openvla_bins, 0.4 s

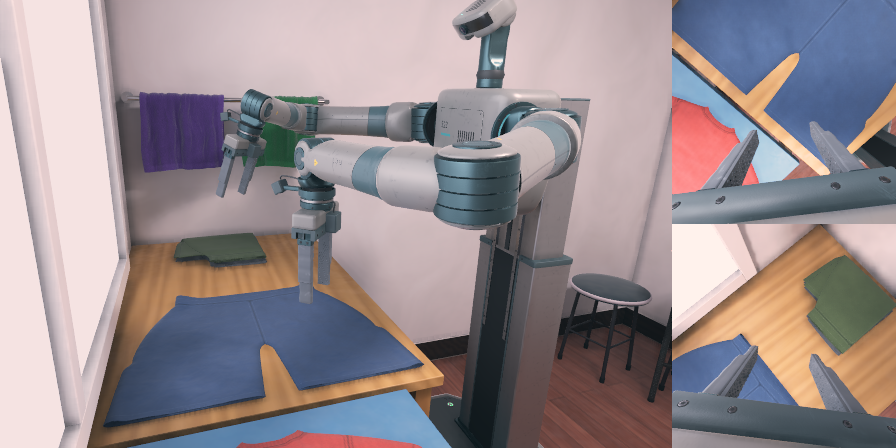R -304 -97 1304, -34 88 34, 47 -15 87, 83. L -41 126 891, -3 96 28, 33 -26 91, 83. Base. Camera 1335, 3 -96 -28

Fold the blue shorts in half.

168 177 137 119 166 125 141 165 156 145 126 169 140 141 128 128 128
